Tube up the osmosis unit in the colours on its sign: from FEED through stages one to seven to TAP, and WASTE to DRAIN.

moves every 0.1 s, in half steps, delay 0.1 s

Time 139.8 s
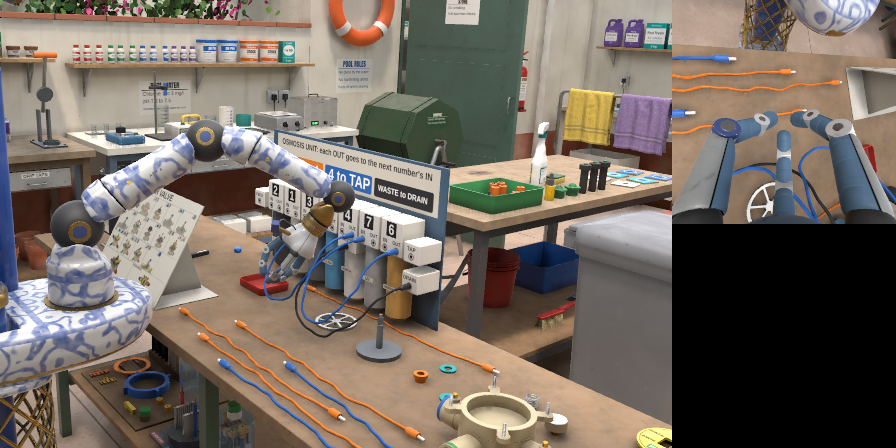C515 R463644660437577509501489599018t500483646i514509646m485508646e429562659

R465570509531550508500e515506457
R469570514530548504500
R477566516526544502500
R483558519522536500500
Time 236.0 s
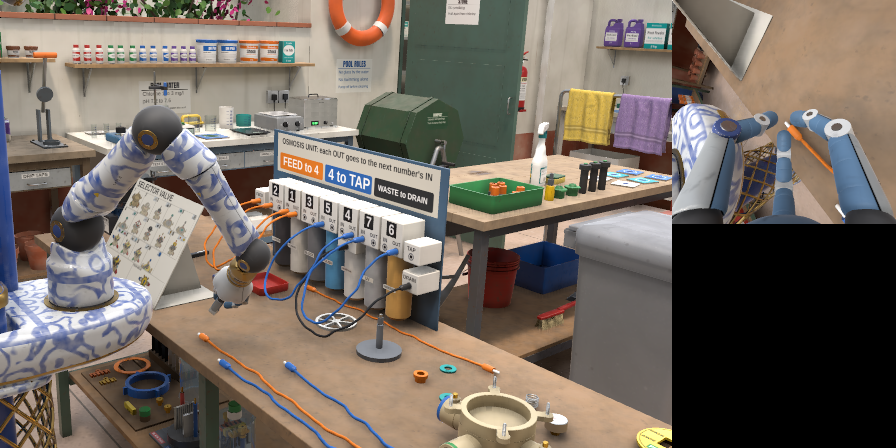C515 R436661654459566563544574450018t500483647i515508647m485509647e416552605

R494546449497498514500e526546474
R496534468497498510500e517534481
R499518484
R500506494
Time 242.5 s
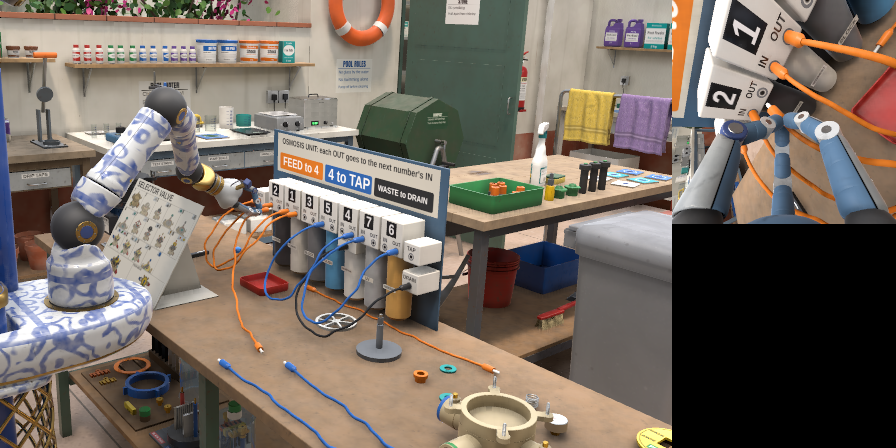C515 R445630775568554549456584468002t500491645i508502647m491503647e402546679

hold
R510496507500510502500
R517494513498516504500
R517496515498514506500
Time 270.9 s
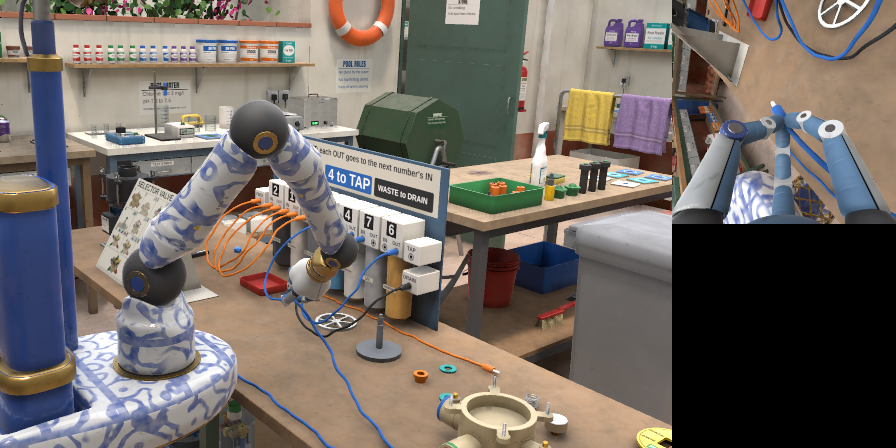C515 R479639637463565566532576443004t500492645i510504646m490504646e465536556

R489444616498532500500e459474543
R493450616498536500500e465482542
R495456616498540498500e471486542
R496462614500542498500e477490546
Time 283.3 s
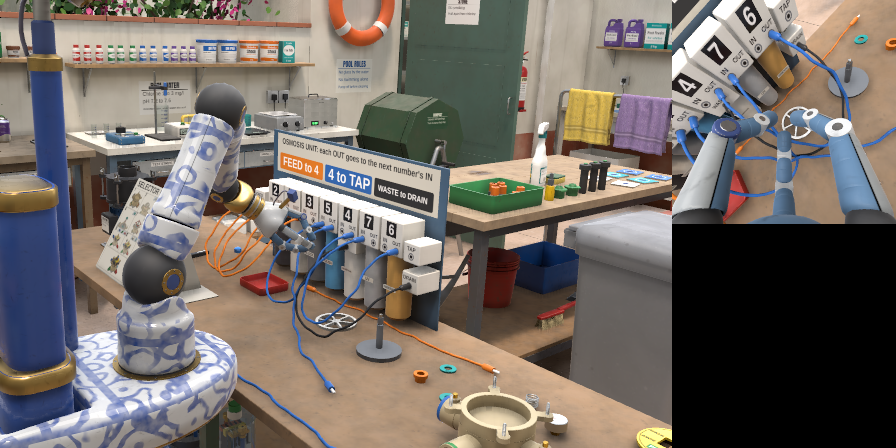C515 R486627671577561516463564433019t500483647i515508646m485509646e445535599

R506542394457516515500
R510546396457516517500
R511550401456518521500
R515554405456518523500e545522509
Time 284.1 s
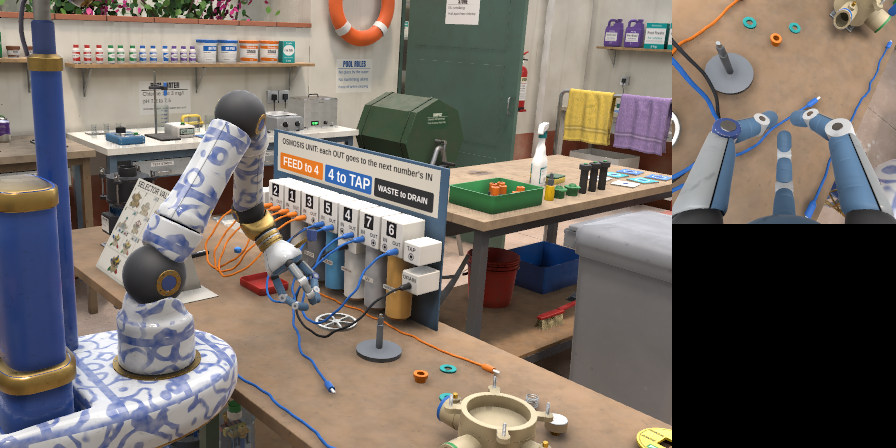C515 R490648629555572458437503423019t500483647i515508646m485509646e460543602

R529564434462516527500
R528560446468514526500
R525556460474512522500
R518548471481508517500
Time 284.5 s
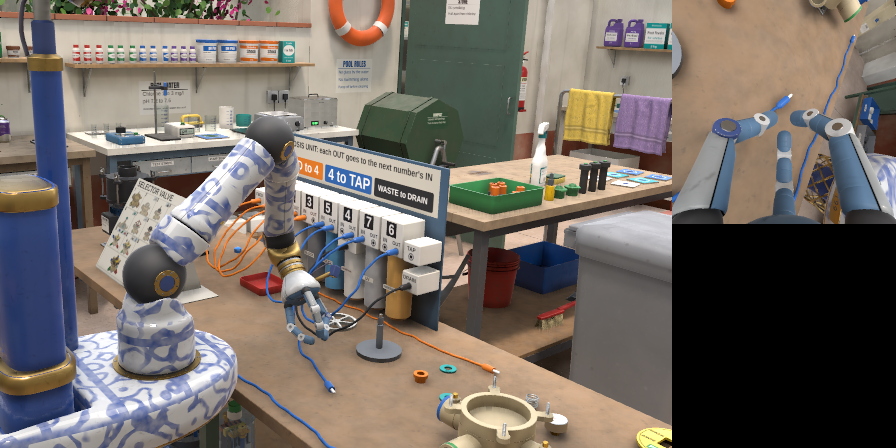C515 R496662615535567435431471434019t500483647i515508646m485509646e473557606

R513536483489504511500
R507520490496502504500
hold
R500500500500500500500
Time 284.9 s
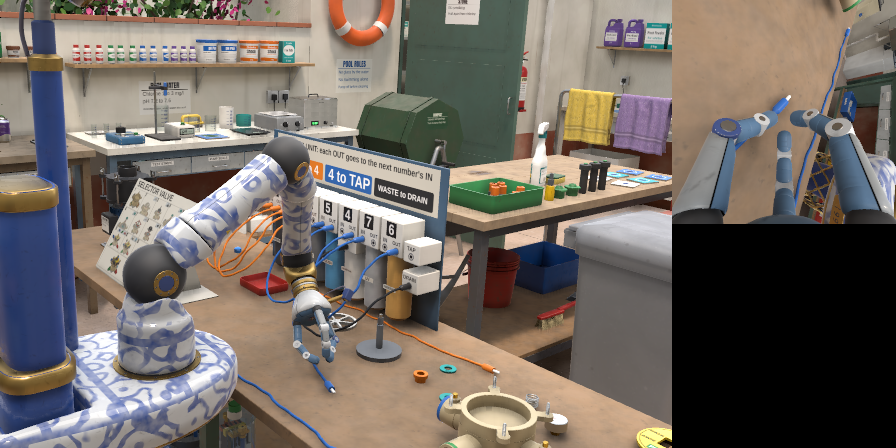C515 R498668611528564428431461438019t500483647i515508646m485509646e477562608

hold
hold
R502510494
R505524486
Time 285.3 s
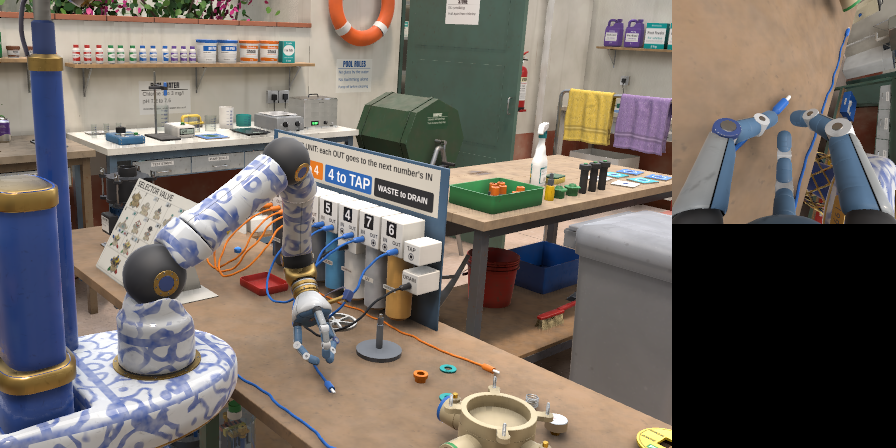C515 R498668611528564429431461438019t500483647i515508646m485509646e477563608

R507532480500502498500
R507532480
R505528484
R503524490500500500500
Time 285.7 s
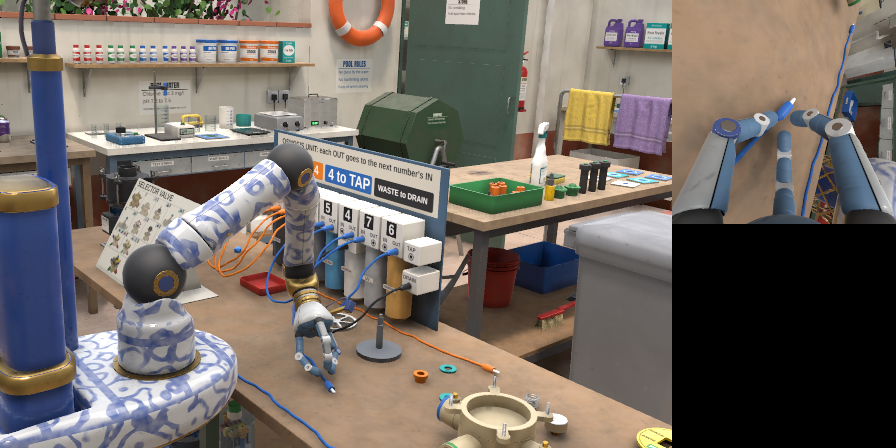C515 R499675608528564428430462439019t500483647i515508646m485509646e479566609

R500520494
R502516496t500503500i498499500m502499500e510514499
R500512496t500504500i496498500m504497500
R500512496t500503501i496498500
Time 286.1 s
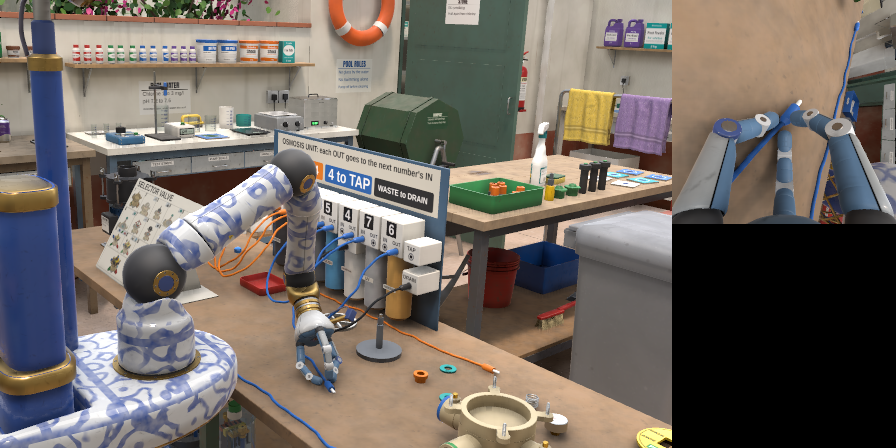C515 R500678607528563428430462439014t500487645i514508646m488509646e481569609

R500510498t500501502i496498500m502496501
Rt500501502i496498500m501496501
Rt500502502i499500500m502495501
Rt500502501i500500499m503495500
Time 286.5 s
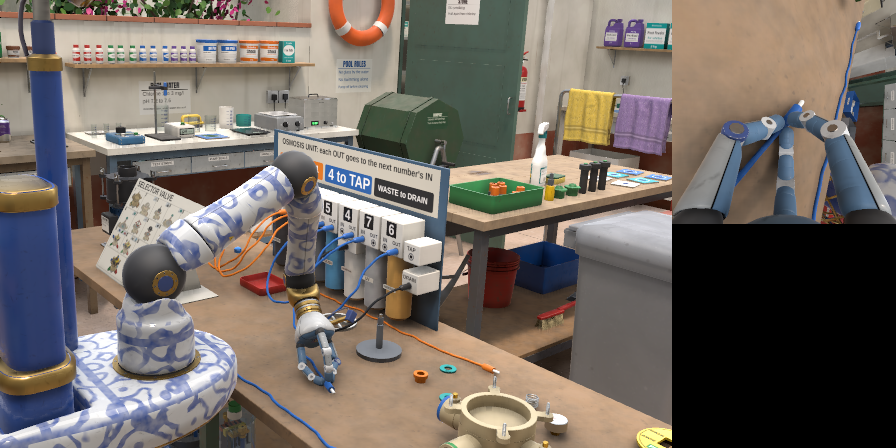C515 R500678607528563428430462439007t500492646i512507648m491509647e481569609

Rt500499500i496498498m501496499
R498506496t500503498i491495496m505493496
R498492496t500504498i490494496m507492495
R498472496
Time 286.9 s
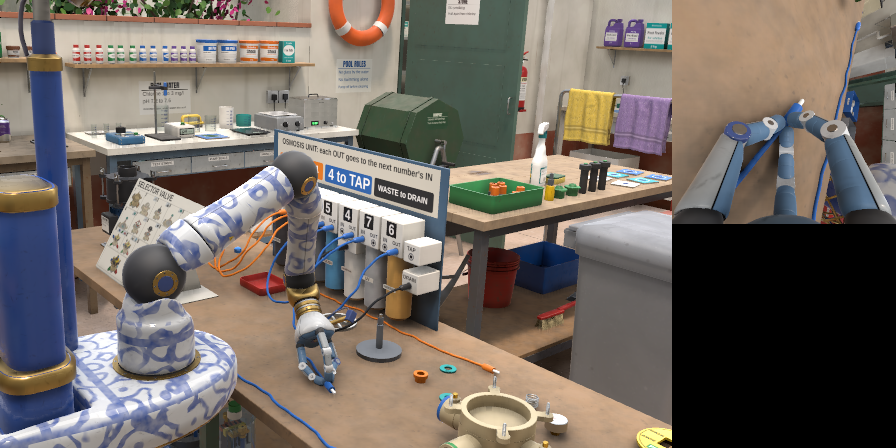C515 R500678607528563428430462439005t500492646i511506647m492508647e481569609

R500446498
R500432500i494497497m508492495
R500430500i496498498m506493496
R500434498t500504498i497498498m505494496
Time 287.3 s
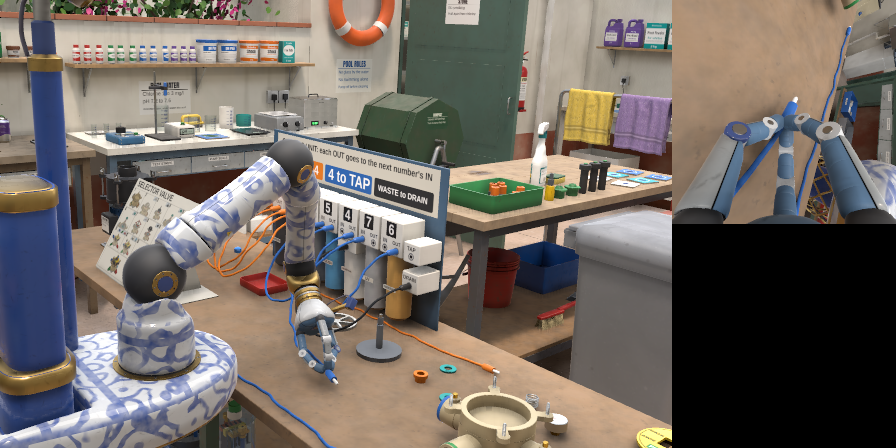C515 R500667606528564428430462439002t500492646i506504645m492508647e477559604

R500446500
R500460500
R500478500
hold
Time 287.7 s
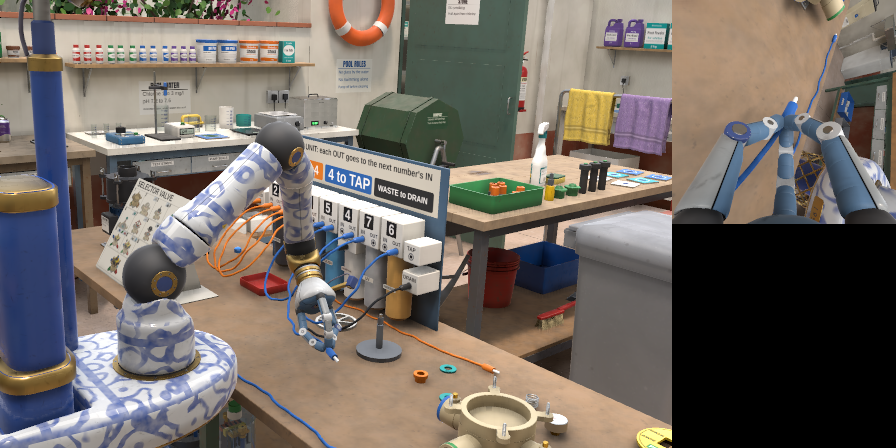C515 R500657606528564428430462439002t500492646i506504645m492508647e473553601

hold
hold
hold
R504482502498494500500
R508464507498488500500
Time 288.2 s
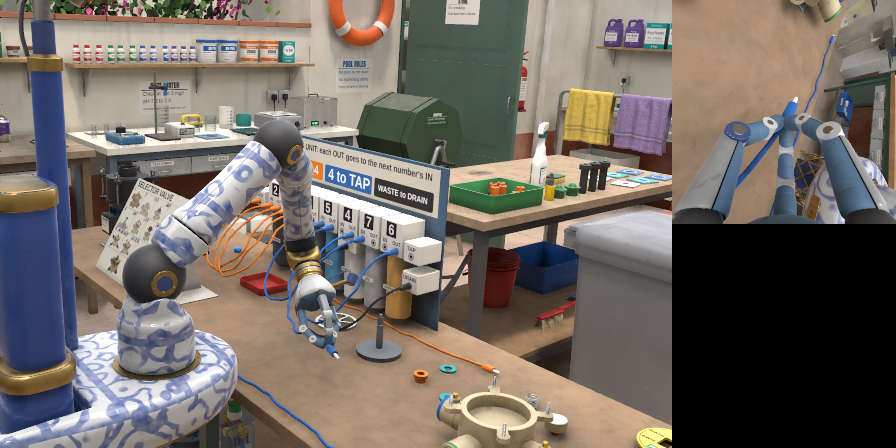C515 R500656606528564428431462439002t500492646i506504645m492508647e473552601

R509448519498478498500
R510442533496468498500
R508438549494458498500
R510436559494452496500e465470491
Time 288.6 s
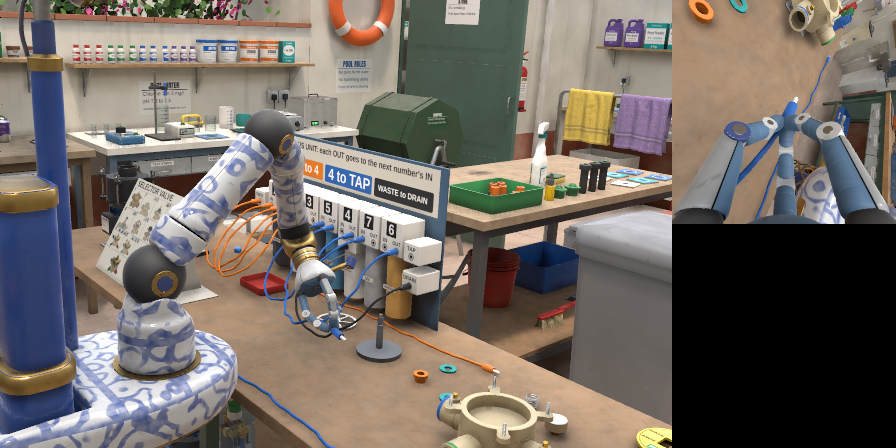C515 R502645612542562433443461428002t500492646i506504645m492508647e466545599

R509438567494446496500
R509444571494444496500m506493496
R507452575496442494500t500505498i495497498m507493496
R507458575498444494500t500504498i496498498m506493496
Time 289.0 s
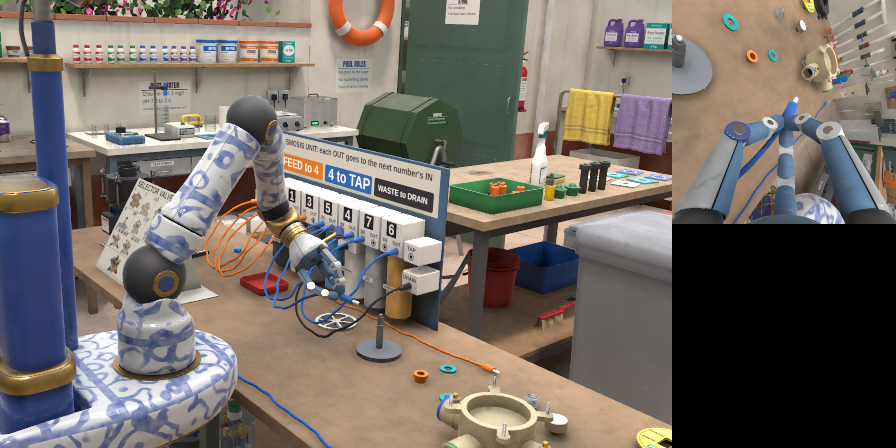C515 R505633627567558453474459413002t500492646i506504645m492508647e458540597

R506464579498442496500t500505497i495497497m507493495
R508470581498442496500t500506497i494497497m508492495
R510476581498442496500t500507497i493496496m509492494
R512482583500442496500t500508496i492496495m510491493
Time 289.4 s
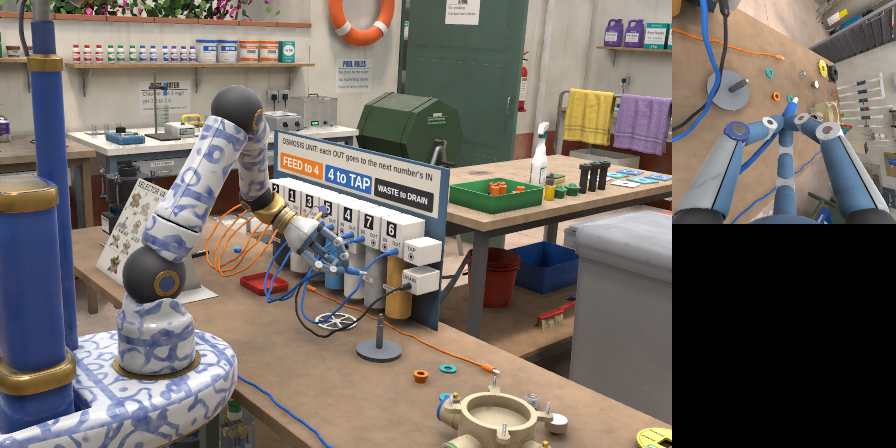C515 R507625645582555484510458410001t500492646i506503645m492508647e453536594

R514488585502442496500t500509495i491495494m511490492
R516494587502444498500i492495495
R522502586500446498500e523506492
R526508584500448498500
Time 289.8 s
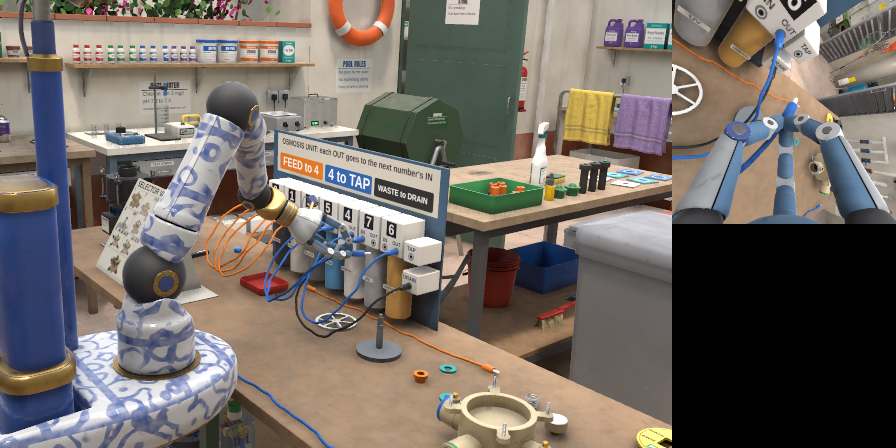C515 R510623664583553518544457421000t500492646i505503645m492507647e455536592

R529516574502456500500
R529520562502466500500
R529524544502478500500t500509496
R526522530502488500500
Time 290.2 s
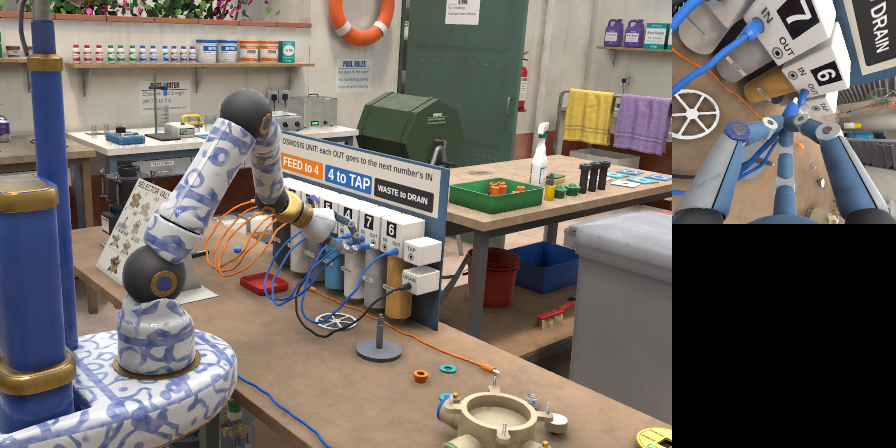C515 R515626680575552540564456437000t500492646i505503645m492507647e462540594

R515514515
Rt500507496i494496496m510491493
Rt500504498i497498498m506493496
Ri498499499m505494496
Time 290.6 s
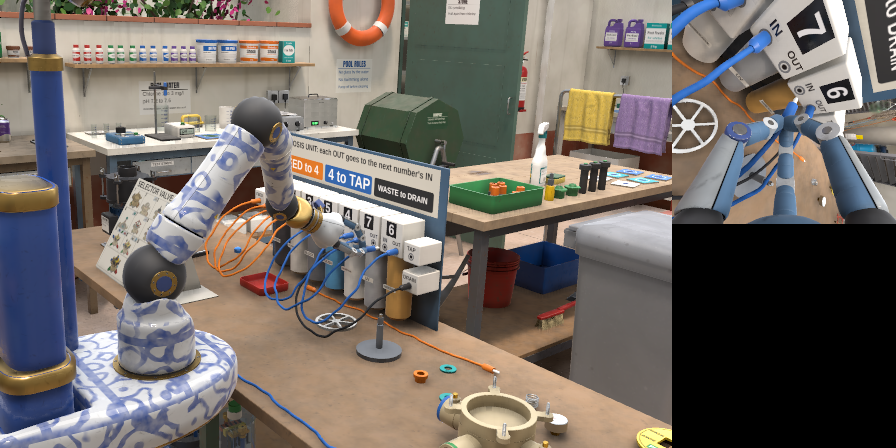C515 R518629683574552543566457439001t500492646i505503645m492508647e464542595

R502500500
Rt500504498
hold
hold
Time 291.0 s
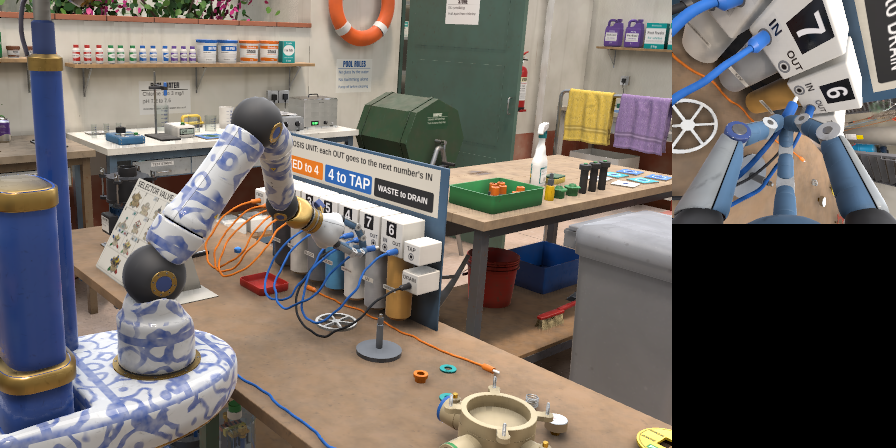C515 R518629683574552543566457439002t500492646i506504645m492508647e464542595

hold
R508502505500500502500
R515502509
R517502509
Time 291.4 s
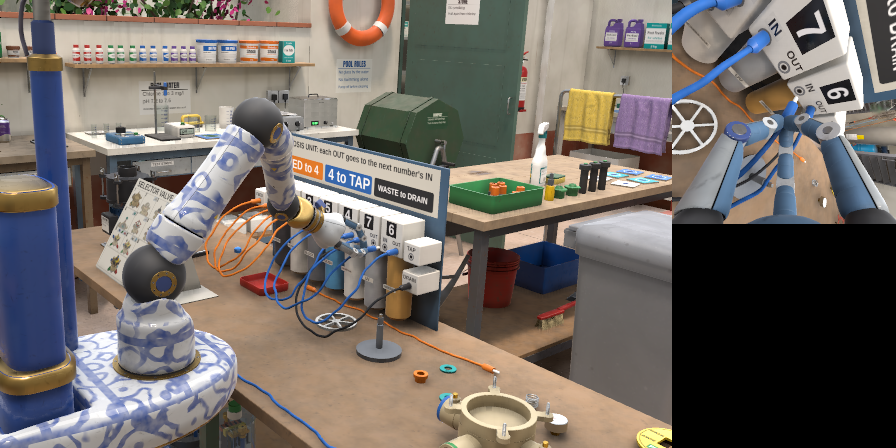C515 R519629684573552543567458439002t500492646i506504645m492508647e465543595

R513500509
R509500509500498500500
R510500507
R510498507
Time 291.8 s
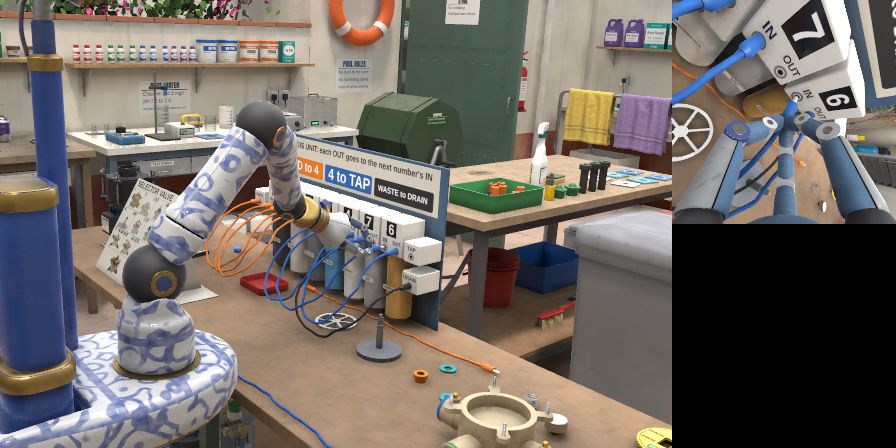C515 R522629685573553544567458439002t500492646i506504645m492508647e466544596

R509496509
R511498509
R513498509i497498498m506494496
R517500509t500506498i496497498m507493496
